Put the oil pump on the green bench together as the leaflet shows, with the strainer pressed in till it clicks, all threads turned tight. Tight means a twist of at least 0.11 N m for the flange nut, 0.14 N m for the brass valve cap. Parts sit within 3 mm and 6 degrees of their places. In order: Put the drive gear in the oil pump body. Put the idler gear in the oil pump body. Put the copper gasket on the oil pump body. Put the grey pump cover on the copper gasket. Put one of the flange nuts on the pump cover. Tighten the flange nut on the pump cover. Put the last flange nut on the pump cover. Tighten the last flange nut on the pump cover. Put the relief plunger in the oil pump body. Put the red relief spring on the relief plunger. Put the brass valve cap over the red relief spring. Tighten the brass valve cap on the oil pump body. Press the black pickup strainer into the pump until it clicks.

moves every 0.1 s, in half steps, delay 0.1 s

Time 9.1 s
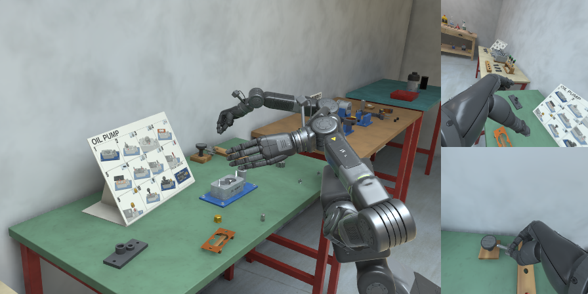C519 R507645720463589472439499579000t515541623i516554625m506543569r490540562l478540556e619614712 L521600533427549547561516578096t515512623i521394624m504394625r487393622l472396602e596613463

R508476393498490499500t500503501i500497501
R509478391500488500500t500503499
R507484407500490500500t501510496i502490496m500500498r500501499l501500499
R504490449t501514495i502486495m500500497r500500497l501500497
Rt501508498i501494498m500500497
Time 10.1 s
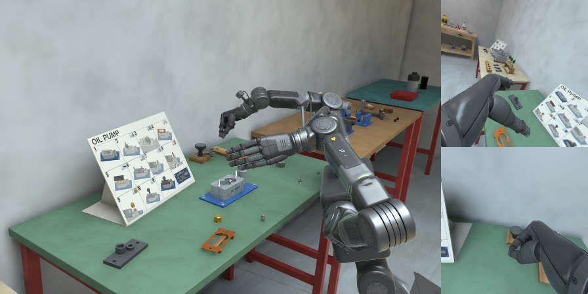C519 R509640694465589469432499574000t514539625i517550625m506543572r490541564l479539558e620606706 L521600533427549547561516578096t515512623i521394624m504394625r487393622l472396602e596613463

R503498500l500500502
hold
hold
hold
hold
hold
hold
hold
hold
hold
Rt500503499
hold
hold
hold
Ri500501500
hold
hold
hold
hold
hold
hold
hold
hold
hold
Ri500502500
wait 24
Ri500502500
hold
hold
Rt500503499
hold
hold
hold
hold
Rl500500499
Rr500500499
hold
hold
hold
hold
hold
hold
hold
hold
hold
hold
hold
hold
hold
hold
hold
hold
hold
hold
hold
hold
hold
R498498506507500497500t500502499i500503500
R494500513515500493500t500492500i499513502r500500501l500500501
R489504519521500488500t500479500i498525502
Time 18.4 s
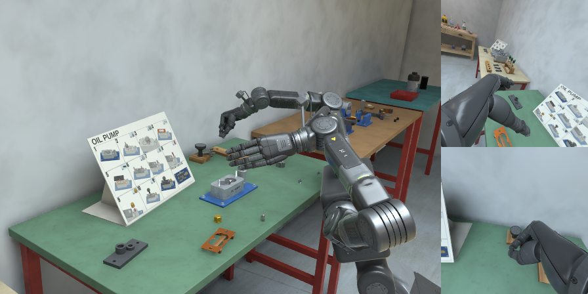C519 R508640695466589470432499574000t514539625i517550625m506544574r490541565l479539558e620606706 L521600533427549547561516578096t515512623i521394624m504394625r487393622l472396602e596613463

R485506524528500485500t500474500i498530501m500500501
R485510528532500483500i498524499
R485512528532500483500t500491499i499510498e460488481
R484514530532500483500e457500489
R484516530533502484500t501500500e457504491
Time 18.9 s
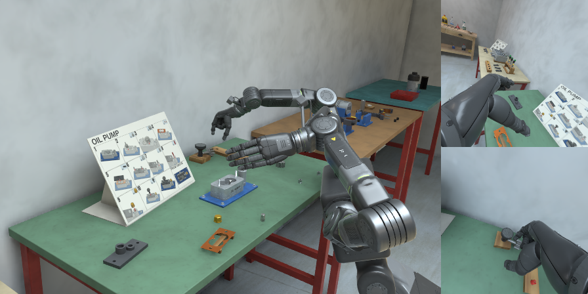C519 R505643702479597493431490572034t514513624i515582627m506544575r490541566l478539559e611601701 L521600533427549547561516578096t515512623i521394624m504394625r487393622l472396602e596613463

R484518530533502484500e456508493
R484520530532502486500e456510493
R484524530532504486500t500501500i500499500e454512492
R484526530533504484500e453516494
R481530533533504484500e450526498
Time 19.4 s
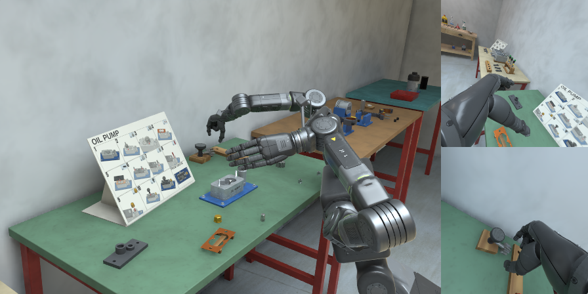C519 R501648712493597522430480569034t515513624i515581626m506544575r490541566l478539559e600603699 L521600533427549547561516578096t515512623i521394624m504394625r487393622l472396602e596613463

R482536536530504485500e450534501
R483542534529504486500e453538504
R485542531524504490500e458536504
R490540520516504494500e470536508
R497534510508502499500e480532510
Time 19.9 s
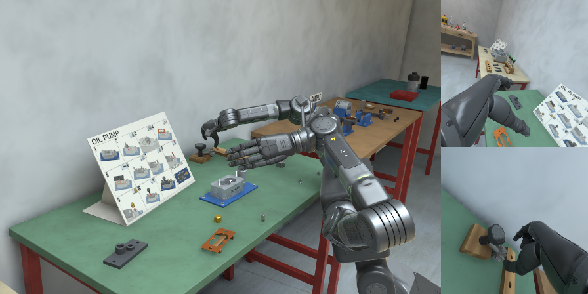C519 R496658721507588547430471565033t515514624i515580626m506544575r490541566l478539559e588612699 L521600533427549547561516578096t515512623i521394624m504394625r487393622l472396602e596613463

R502522504e490524510
R502504501
R501498498500500500500
R501498498
R503500500
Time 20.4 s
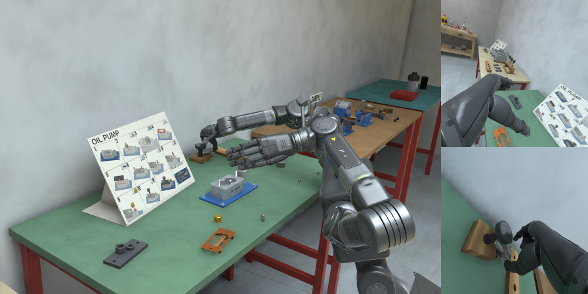C519 R495663723508586550430469564033t515514624i515580626m506544575r490541566l478539559e586616701 L521600533427549547561516578096t515512623i521394624m504394625r487393622l472396602e596613463

R503510502
R503520507e496518509
R503526507e495526514
R503524507e496524512
R504520505e495516507
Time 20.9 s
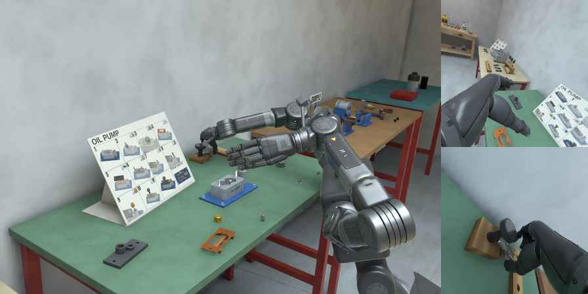C519 R496667724508586550430469565033t515514624i515580626m506544575r490541566l478539559e586619703 L521600533427549547561516578096t515512623i521394624m504394625r487393622l472396602e596613463

R502516504e497512505
R502508504
hold
hold
hold
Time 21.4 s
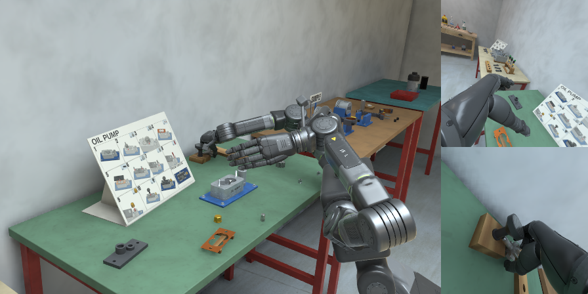C519 R496671725508586550430469564033t515514624i515580626m506544575r490541566l478539559e586622704 L521600533427549547561516578096t515512623i521394624m504394625r487393622l472396602e596613463

hold
hold
hold
R503498500
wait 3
Rt500505500i500494499
R502496501500502500500
R502498501500500500500i500494500
R503498500500498500500t500504500i500496500
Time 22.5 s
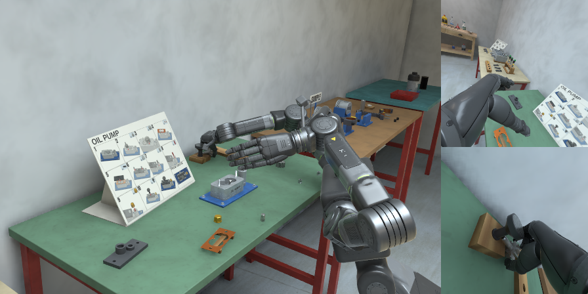C519 R496671725508586550430469565026t515518624i515575625m506544575r490541566l478539559e586621704 L521600533427549547561516578096t515512623i521394624m504394625r487393622l472396602e596613463

Rt500504500i500496500
R503496500500500500500i500495500
Rt500504500i500495500
Rt500499500i500495500
Rt500509498i501491498m500500499r500500499l501500499
Rt502520495i503481494m500500497r500500497l501500497
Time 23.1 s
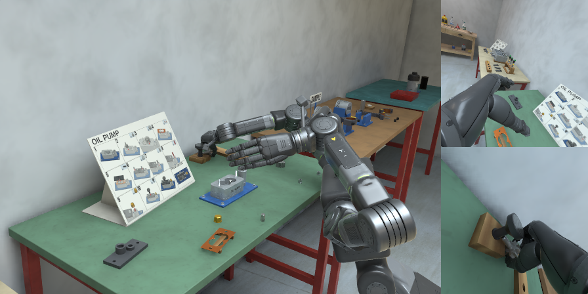C519 R496671725508586550430470564021t515521625i515570626m506544575r490541566l478539559e586621704 L521600533427549547561516578096t515512623i521394624m504394625r487393622l472396602e596613463

Rt502529491i504474490
Rm500500497r500500497
Rt503528491i504475491m500500497r500500497l500500498
Ri504475491m500500497l500500498
Rm500500497r499500497l500501498
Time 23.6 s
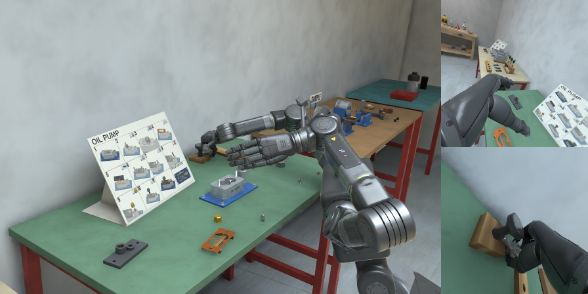C519 R496671725508586550430470564017t515524624i516567625m506544571r491540562l479539556e586621704 L521600533427549547561516578096t515512623i521394624m504394625r487393622l472396602e596613463

R507494505t503527492m500500497r499500497l500501498
R511488513
R518478520m500500497r500501497l500501498
R521468522
R520452520496498502500m500500497l500501498
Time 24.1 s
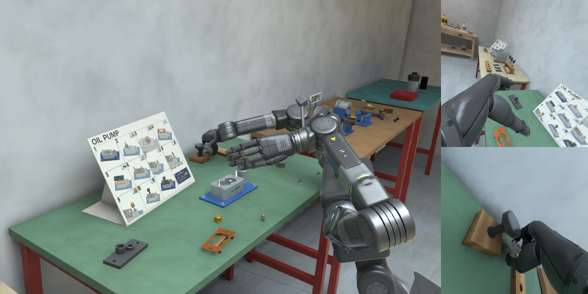C519 R498669727508586550430470564017t515523624i516567625m506544566r490541558l478541553e588621705 L521600533427549547561516578096t515512623i521394624m504394625r487393622l472396602e596613463

R518436516493494503500
R516424502488488506500m500501498r500502499
R516422487484484508500
R514436466479480509500
R512454445473476510500
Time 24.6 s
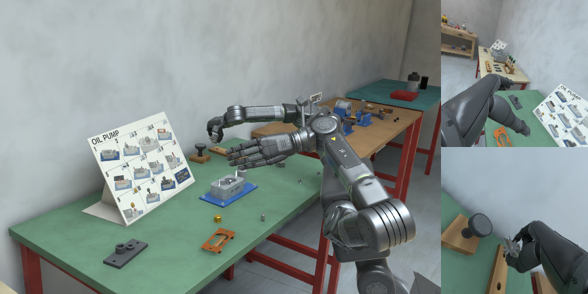C519 R502654729501590543426472561017t515524624i516567625m506545563r490543556l478542551e598618708 L521600533427549547561516578096t515512623i521394624m504394625r487393622l472396602e596613463

R512466435471474509500
R512468432472474512500
R512472432471476509500e524516515
R510476431471476509500
R511480429470476508500
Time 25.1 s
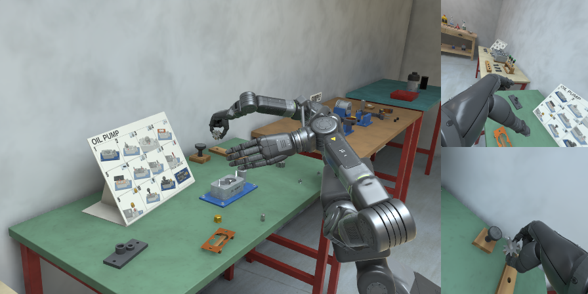C519 R504645712486597518416478550017t515524624i516567625m506545563r490543556l478542551e607619712 L521600533427549547561516578096t515512623i521394624m504394625r487393622l472396602e596613463

R511480429470476508500
R511484427469476505500
R509490425468476504500
R509494425466476503500
R510496424467478501500
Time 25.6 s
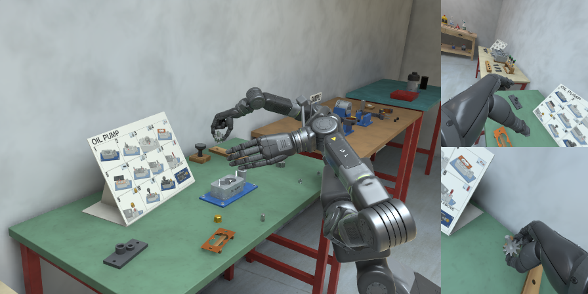C519 R506642692480597488408485536017t515524624i516567625m506545563r490543556l478542551e610622714 L521600533427549547561516578096t515512623i521394624m504394625r487393622l472396602e596613463

R510498424467478501500
R509500423467478501500
R509502423466478500500e488522506
R509502423468478500500
R509502423468478500500
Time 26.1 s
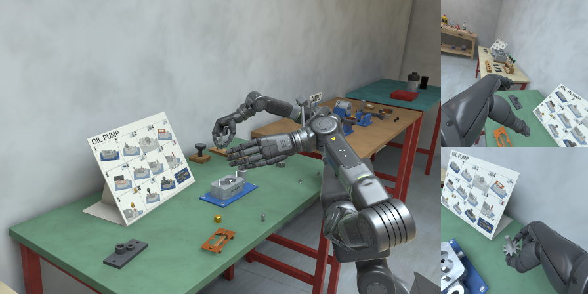C519 R508642671484589457402492520017t515524624i516567625m506545563r490543556l478542551e609626716 L521600533427549547561516578096t515512623i521394624m504394625r487393622l472396602e596613463

R508502420467478501500
R508504417466478500500
R509508415467478498500
R507510414472480497500
R509514415475484497500t504527491
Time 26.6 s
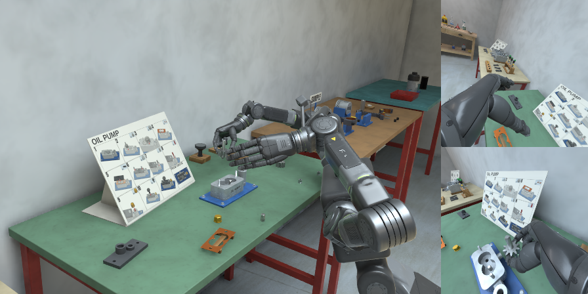C519 R510643649496572431400496501017t515524624i516567625m506545563r490543556l478542551e605630716 L521600533427549547561516578096t515512623i521394624m504394625r487393622l472396602e596613463

R509516415476486495500
R509518423479488495500e463520493
R507526439485490497500
R506534457490494497500
R503534478
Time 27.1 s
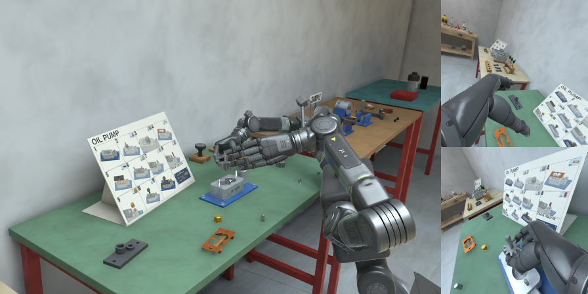C519 R512648628508558419401499489016t516524624i516567625m506545563r490543556l478542551e596634715 L521600533427549547561516578096t515512623i521394624m504394625r487393622l472396602e596613463

R503530492
R503518500
hold
hold
R502496501
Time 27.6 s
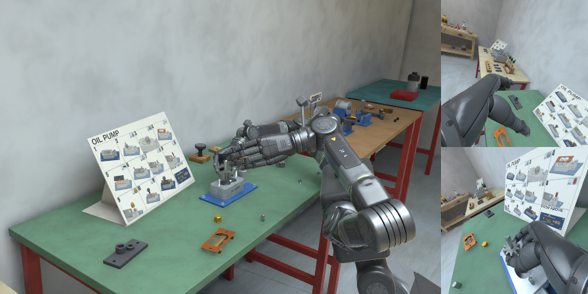C519 R512655625509556418401499488016t516524624i516567625m506545563r490543556l478542551e595636715 L521600533427549547561516578096t515512623i521394624m504394625r487393622l472396602e596613463

hold
R503498500504502501500
R501500498509506501500
R502502497515512503500
R503502495518514503500
R505502496518514503500
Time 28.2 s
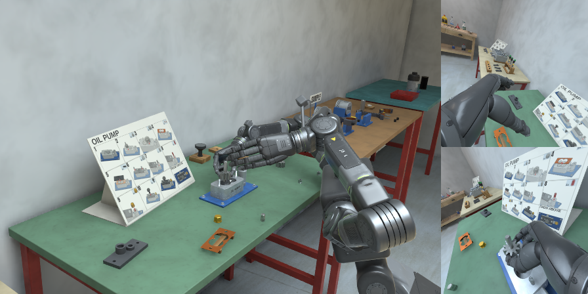C519 R512656625505561421400499493016t516524624i516567625m506545563r490543556l478542551e596632714 L521600533427549547561516578096t515512623i521394624m504394625r487393622l472396602e596613463

R504502498514512500500
R503506500509508501500
R500508500506504502500
hold
R503500500
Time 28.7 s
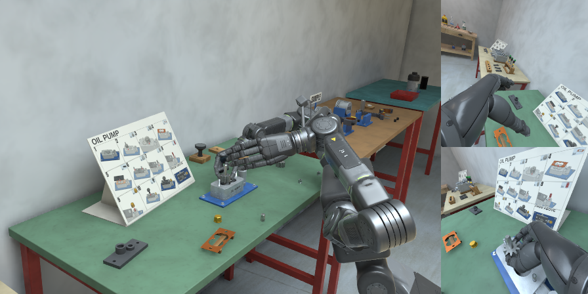C519 R512658625498569428400498501016t516524624i516567625m506545563r490543556l478542551e597624711 L521600533427549547561516578096t515512623i521394624m504394625r487393622l472396602e596613463

hold
hold
R503500500
R504506501
R504510501
R503510500
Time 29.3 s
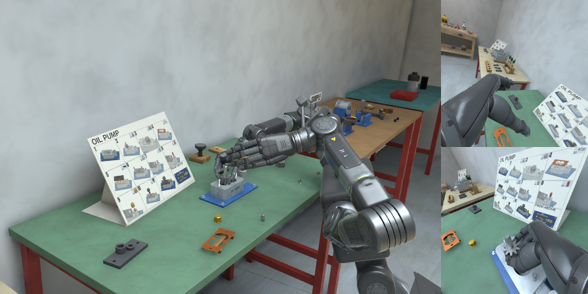C519 R512660624498569428400498501016t516524624i516567625m506545563r490543556l478542551e597624711 L521600533427549547561516578096t515512623i521394624m504394625r487393622l472396602e596613463

hold
R503502500
hold
hold
R503500500500502500500t500514497i501487497
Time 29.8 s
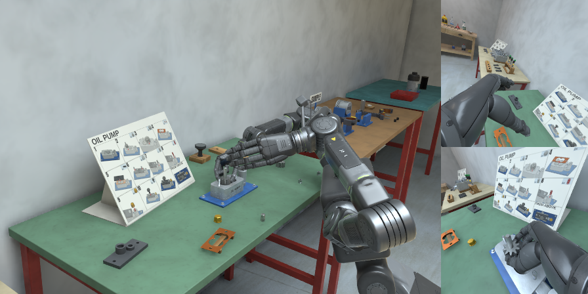C519 R512661625498569428400498501016t517525624i516567625m506545563r490543556l478542551e597624711 L521600533427549547561516578096t515512623i521394624m504394625r487393622l472396602e596613463

Rt499500500i500499500
Rt499499500i500501500
R501500498500498503500t500498500i501501500
Rt499498500i500501500
R501498498500500500500t499497500i500502500
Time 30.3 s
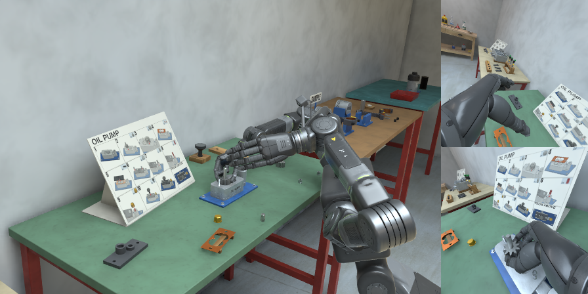C519 R512661625497569428400498502019t518523624i515570625m506545563r490543556l478542551e597624711 L521600533427549547561516578096t515512623i521394624m504394625r487393622l472396602e596613463

R503484500t498493500i500507500m500499504r500499504l501498502
R503468500t497492500i500510500m500499506l501497503
R502452501t498495500i500507500m500500507r500498507l501498506
R502446501t499499500i500502500m500500506
R503448500m500500505r500501503l500500503
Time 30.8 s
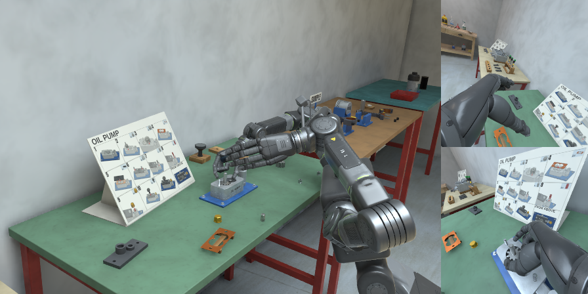C519 R512656625497569428400498502031t516515624i515578625m506544568r490542560l479539554e598623711 L521600533427549547561516578096t515512623i521394624m504394625r487393622l472396602e596613463

R501458498m500499504r500500502l500500502
R501474498r500500502l500500502
Rm500500501r500499502
hold
Rr500499501
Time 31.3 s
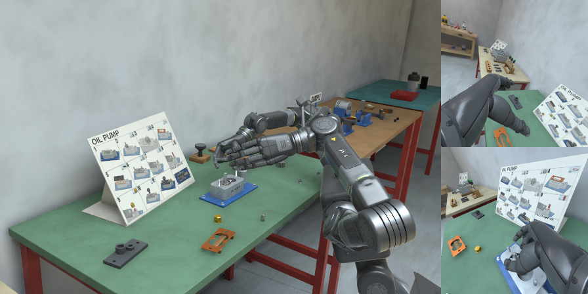C519 R512648624497569428400498502029t516516624i515578625m506543574r490541565l479539559e598621710 L521600533427549547561516578096t515512623i521394624m504394625r487393622l472396602e596613463

hold
hold
hold
R502500501
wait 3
B499502499
B496509494
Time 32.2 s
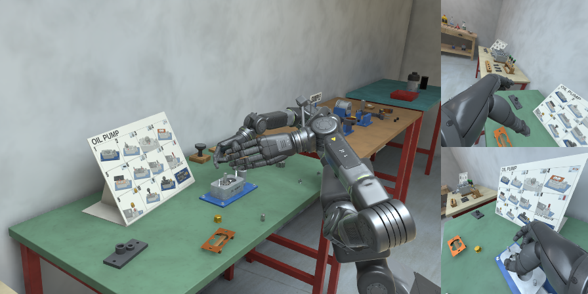C519 R512648624497569428400498502030t516516624i515578625m506544574r490540566l479539559e598621710 L521600533427549547561516578096t515512623i521394624m504394625r487393622l472396602e596613463

R503496500 B493519487
B489530481
B486539475
B483547470
B480553465
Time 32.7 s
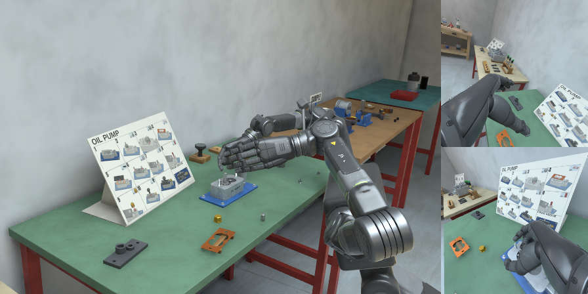C519 R517648618492569428400498508030t516516624i515578625m506544574r490540566l479539559e606621700 L519600526430549552566516574096t515512623i521394624m504394625r487393622l472396602e591614452

B479559462
B478563459
B477565458
B476566458
B477564459
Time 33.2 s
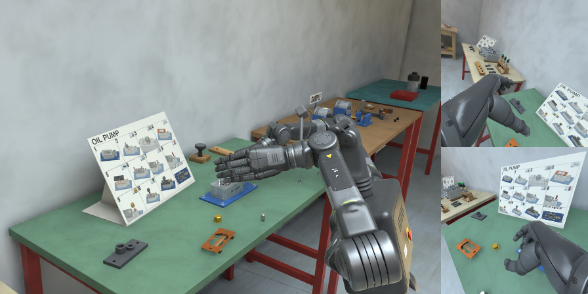C519 R526648601482569430403498523030t516516624i515578625m506544574r490540566l479539559e626621670 L515600509438549561576516563096t515512623i521394624m504394625r487393622l472396602e576613428

B478561460
B480556463
B482550467
B485543473
B488534478
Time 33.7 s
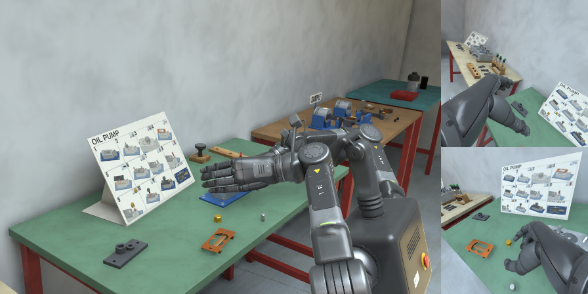C519 R531648584473569433407498535030t516516624i515578625m506544574r490540566l479539559e640621638 L508600494447549569584516553096t515512623i521394624m504394625r487393622l472396602e557613405

B491525484
B494514491
hold
hold
hold
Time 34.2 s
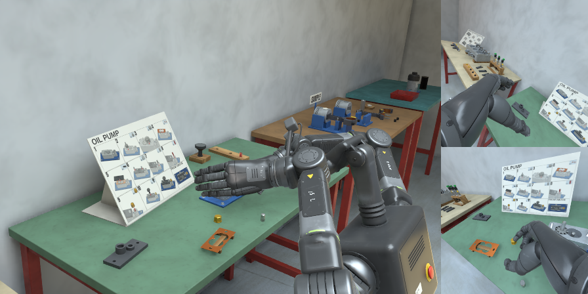C519 R532648578470569434408498539030t516516624i515578625m506544574r490540566l479539559e645621626 L506600490450549571586516549096t515512623i521394624m504394625r487393622l472396602e550613397

hold
hold
hold
hold
hold
hold
